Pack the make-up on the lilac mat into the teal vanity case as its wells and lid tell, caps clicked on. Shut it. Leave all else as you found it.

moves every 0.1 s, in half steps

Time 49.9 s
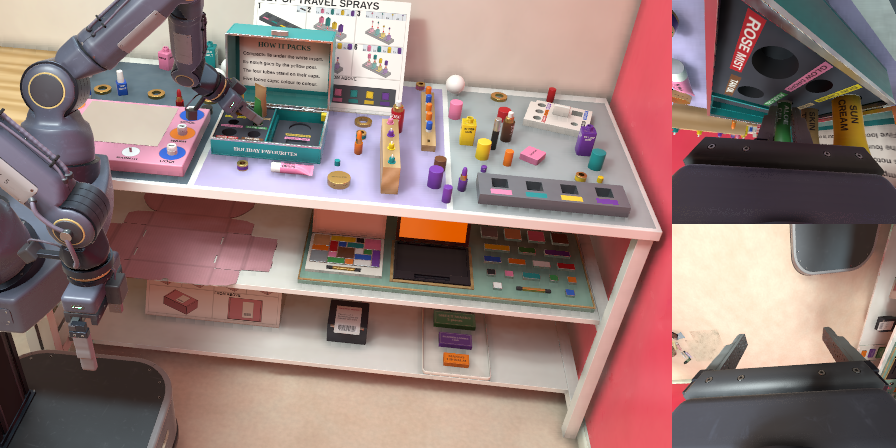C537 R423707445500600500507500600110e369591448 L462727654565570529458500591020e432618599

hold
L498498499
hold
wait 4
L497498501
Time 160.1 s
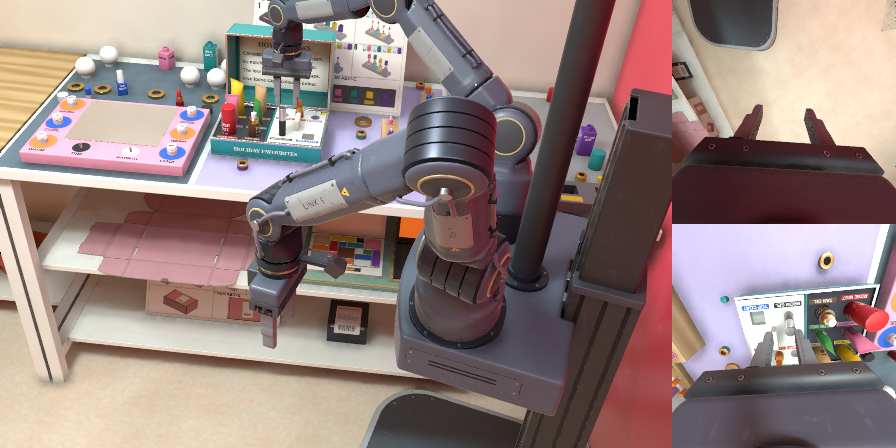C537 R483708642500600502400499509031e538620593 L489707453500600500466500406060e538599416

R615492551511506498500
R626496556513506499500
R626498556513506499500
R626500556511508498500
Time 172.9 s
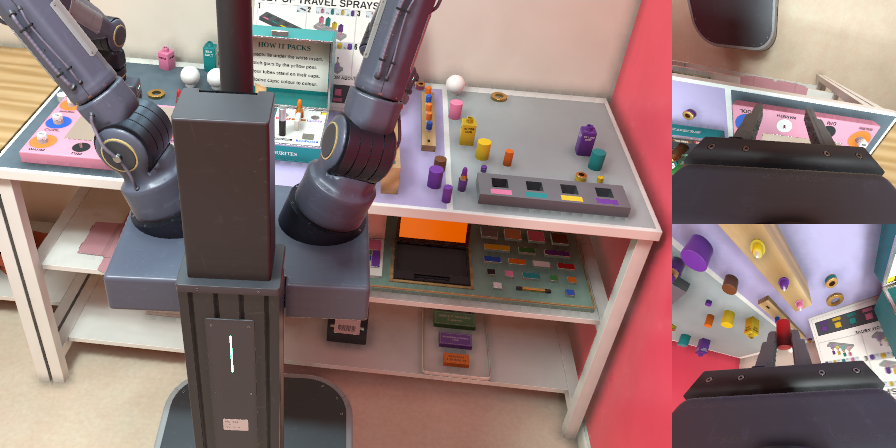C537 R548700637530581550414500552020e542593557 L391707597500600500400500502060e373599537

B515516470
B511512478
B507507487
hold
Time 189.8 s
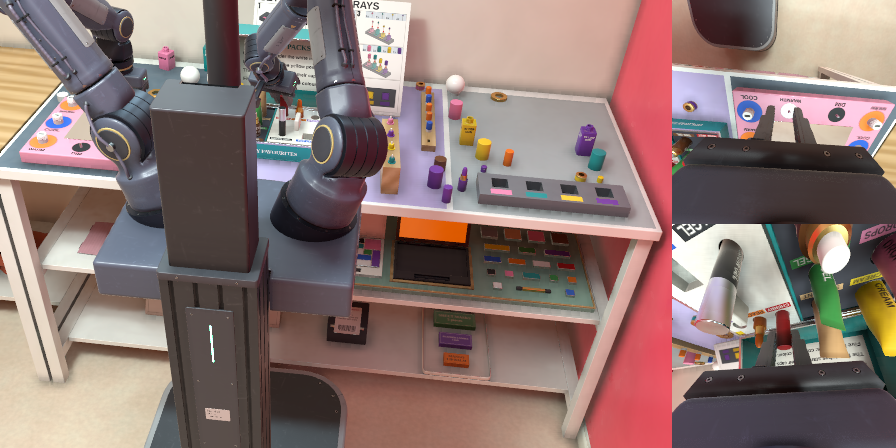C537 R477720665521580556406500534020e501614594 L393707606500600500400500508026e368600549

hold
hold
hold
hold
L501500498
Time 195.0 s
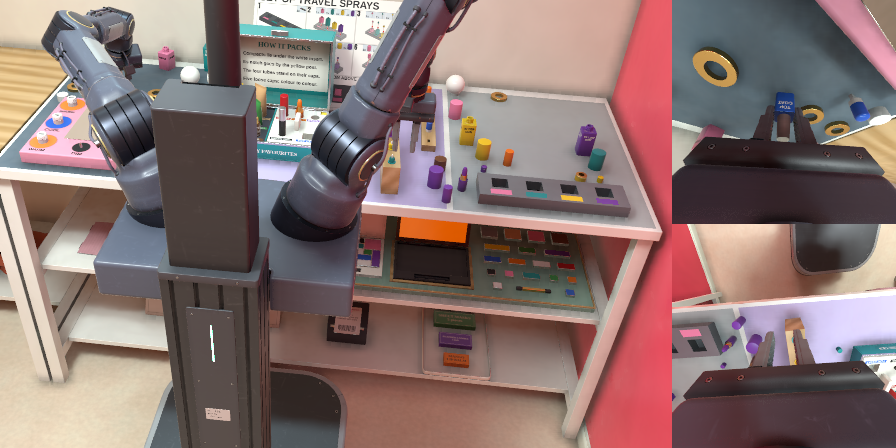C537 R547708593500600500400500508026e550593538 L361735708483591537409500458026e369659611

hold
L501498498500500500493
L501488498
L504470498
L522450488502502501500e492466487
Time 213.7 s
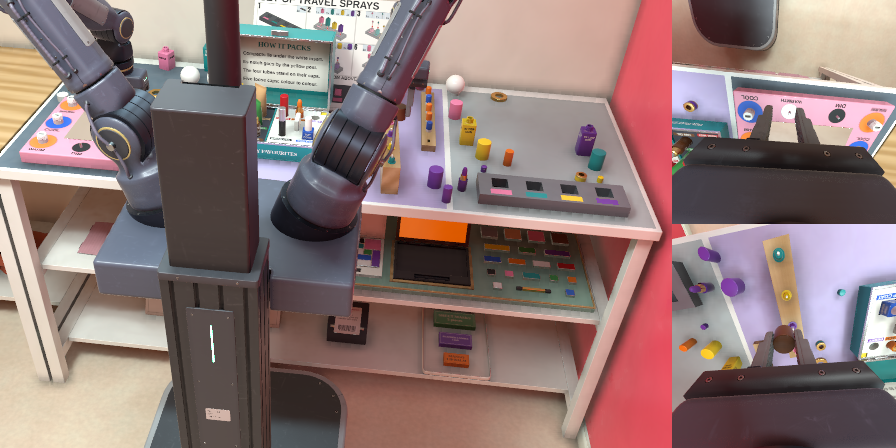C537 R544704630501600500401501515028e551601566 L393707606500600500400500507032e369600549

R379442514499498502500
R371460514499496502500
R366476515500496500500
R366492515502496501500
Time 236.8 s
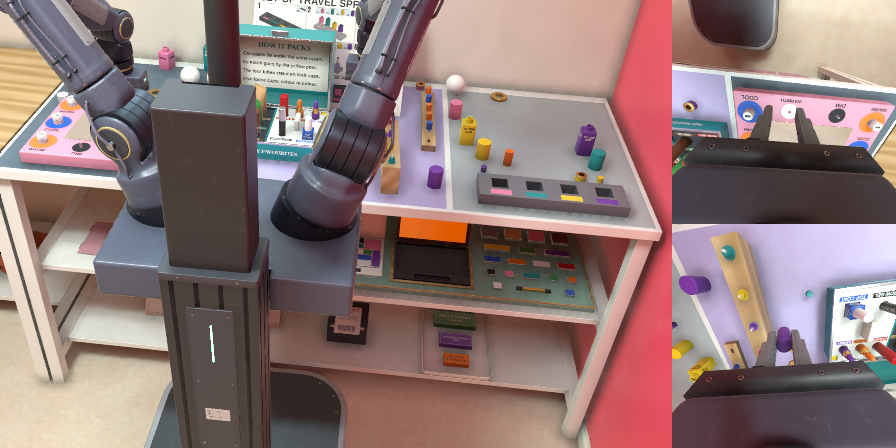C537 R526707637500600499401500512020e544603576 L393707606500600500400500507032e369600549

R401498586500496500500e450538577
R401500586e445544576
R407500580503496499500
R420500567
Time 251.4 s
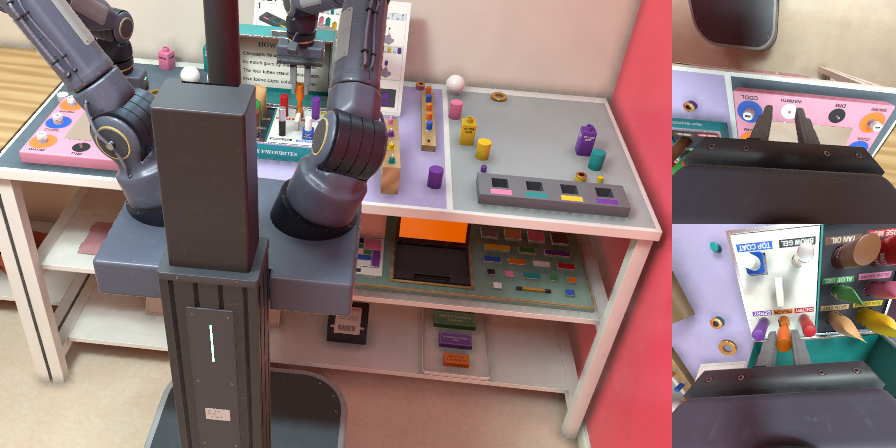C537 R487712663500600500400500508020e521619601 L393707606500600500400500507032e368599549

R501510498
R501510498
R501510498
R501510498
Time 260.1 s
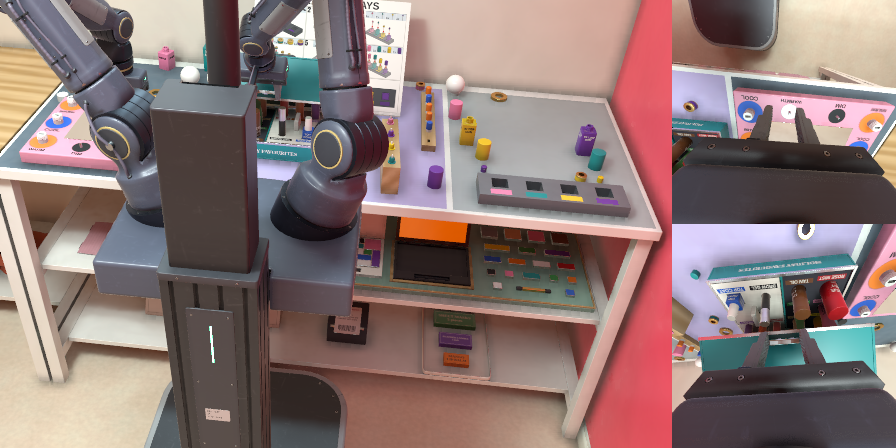C537 R468703635504585553400500509044e504594568 L393707605500600500400500507032e368600550

R495572456513500499500e405512481
R496568466512500500500e400524485
R498562475510498499500
R499556480507500500500
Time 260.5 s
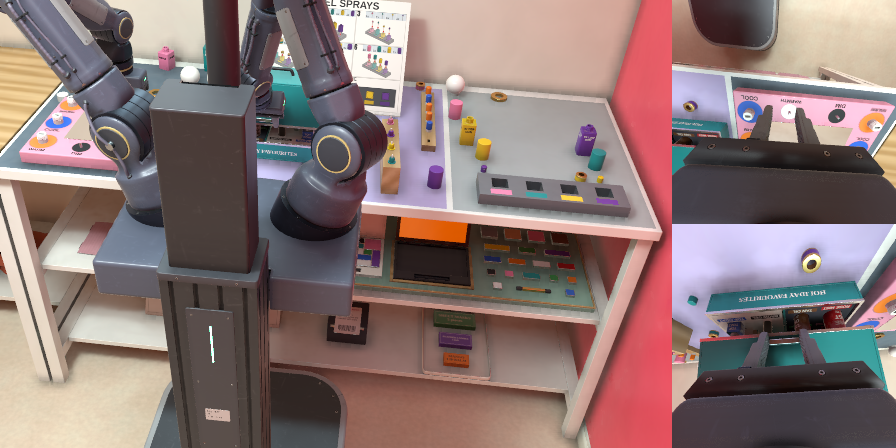C537 R468717628505580560400500509044e483598564 L393707605500600500400500507032e368600550

R499546487507500500500
R498534492504500501500e476524525
R499520494503498502500e487514516
R499508497e496506507
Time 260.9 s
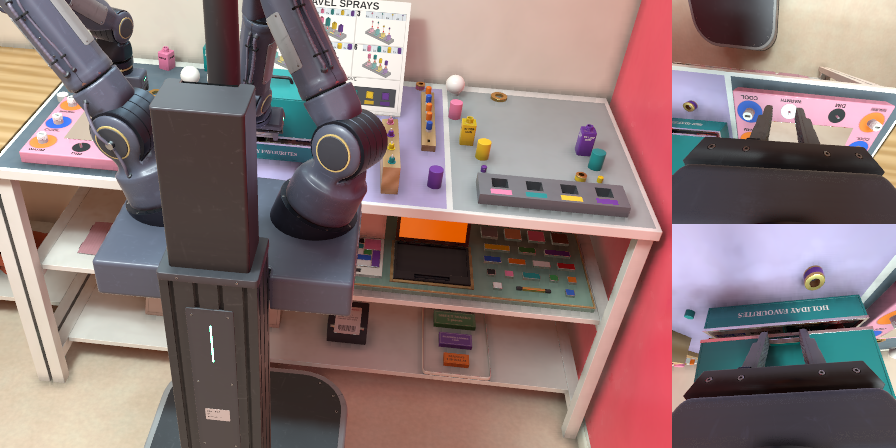C537 R468723627505577563400500509044e477603568 L393707606500600500400500507032e368600550

Re502502504
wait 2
R498500499
R498506499
R498510499
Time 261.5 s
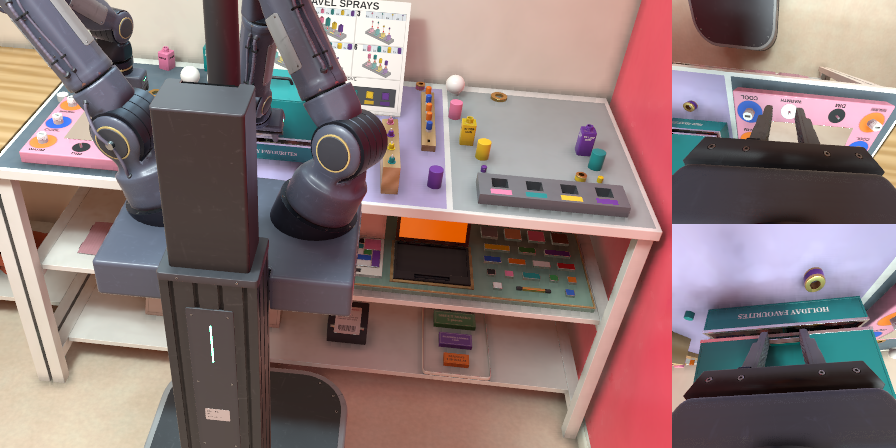C537 R468724627505577563400500509044e476604569 L393707606500600500400500507032e368600550

R497510498
R497510498
R497514498497500501500e506508520
R497516498e511510527
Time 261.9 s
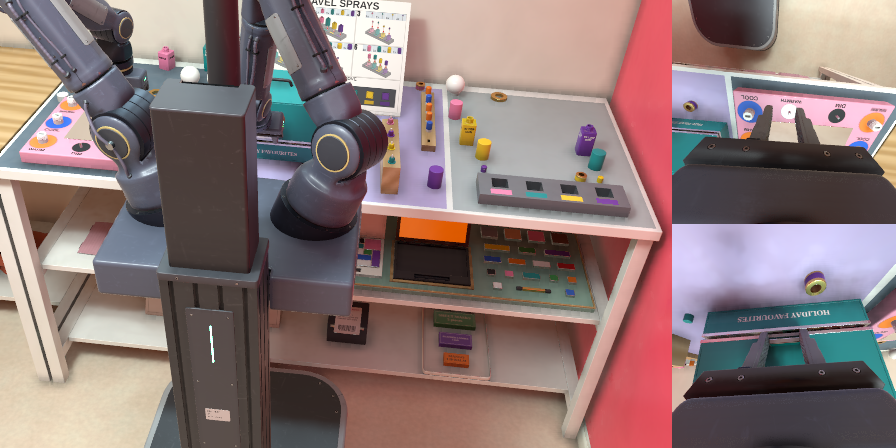C537 R468725627506577564400500509044e476605571 L393707605500600500400500507032e368600550

R498518499e511510527
R501498498500500500500e500500500
R498498499
hold
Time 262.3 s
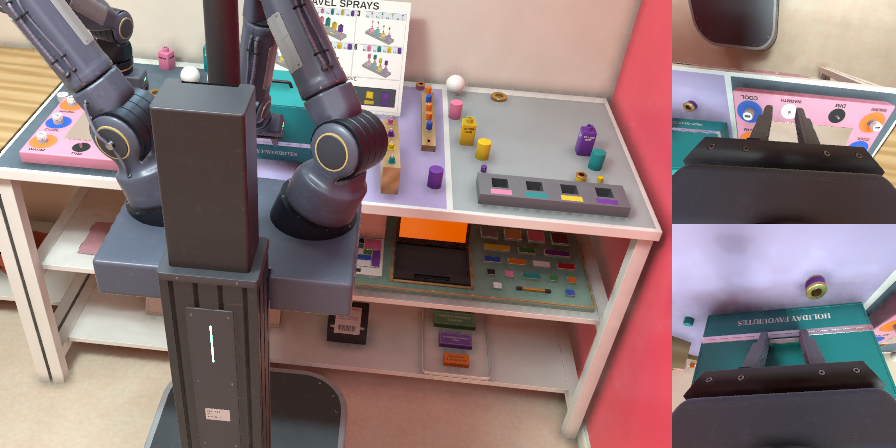C537 R468726627506577563400500509044e477606573 L393707606500600500400500507032e368600550

hold
hold
hold
R501498498
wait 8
R501498498500500500514
hold
hold
hold
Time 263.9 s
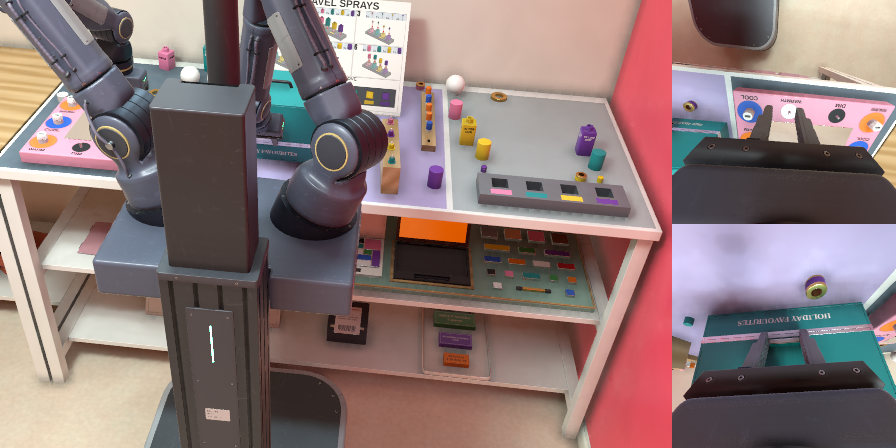C537 R468726627506577563400500509046e477606573 L393707606500600500400500507032e368600550

hold
hold
R502494494
R498482484499498502500
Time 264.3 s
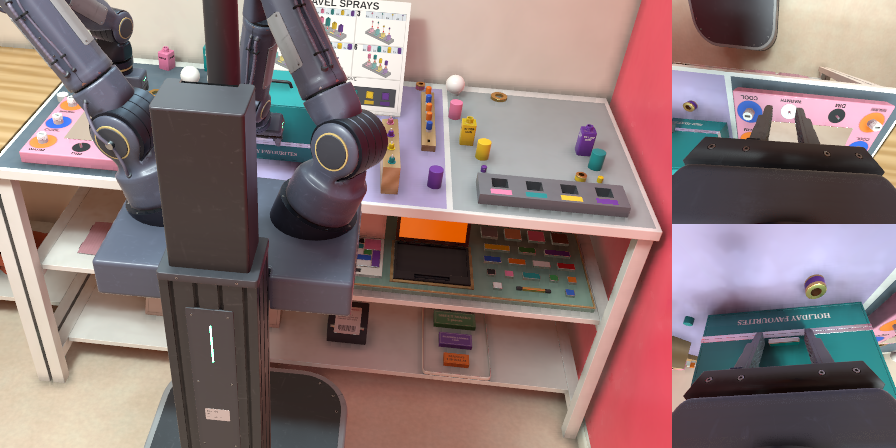C537 R468726626506577563400500509058e477605572 L393707606500600500400500507032e368600550

R499464473496498502500
R499440461489500502500
R499424458484500502500e572440437
R497420457479500503500e616446469
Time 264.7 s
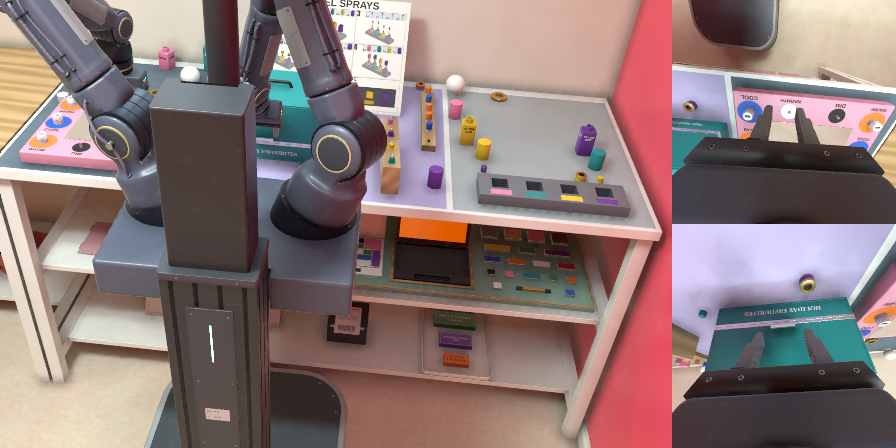C537 R467714620504581558400499508058e486595562 L393707606500600500400500507032e368600550

R499422461475500502500e633460491
R500432467476500501500e608476492
R501448472481500500500e573488491
R499470483490500501500
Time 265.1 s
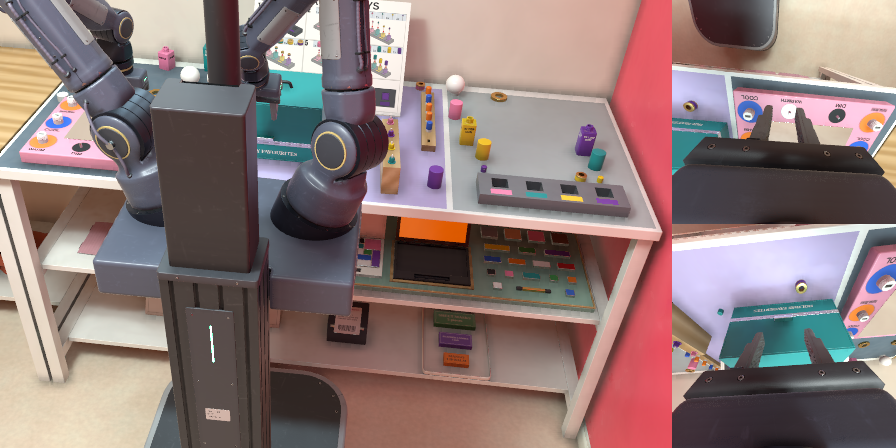C537 R466701613503590544400499508058e509589559 L393707606500600500400500507032e368600550

hold
hold
hold
hold
R504498498
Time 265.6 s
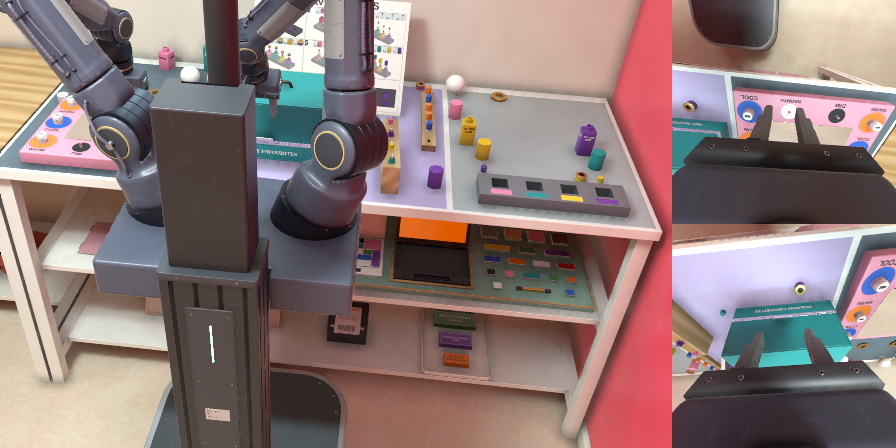C537 R466699612503590543400499508058e510589559 L393707606500600500400500507032e368600550

hold
hold
hold
hold
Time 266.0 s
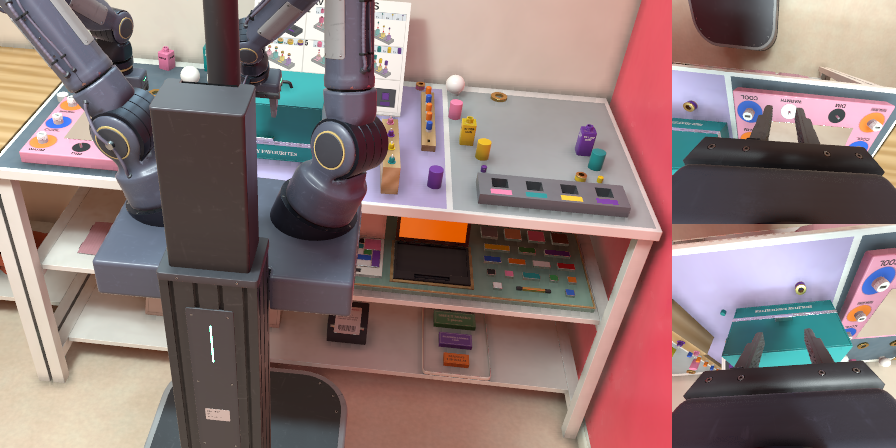C537 R466699612503590543400499508058e511589559 L393707606500600500400500507032e368600550

hold
hold
hold
hold
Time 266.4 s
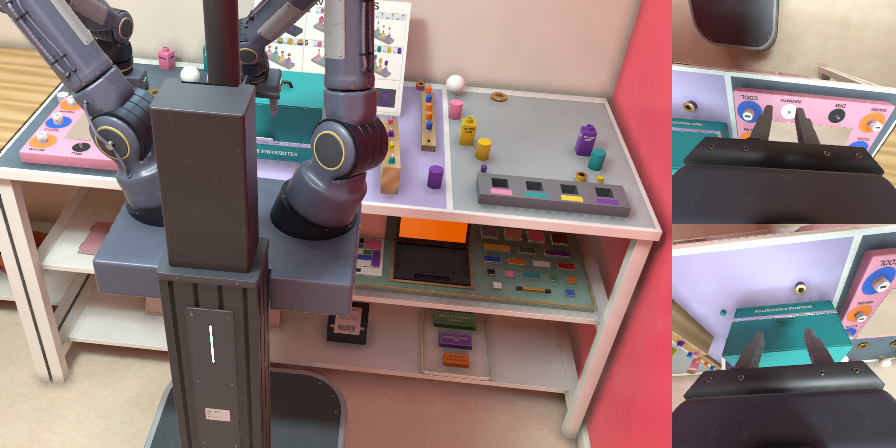C537 R466699612503590543400499508058e511589559 L393707606500600500400500507032e368600550

done
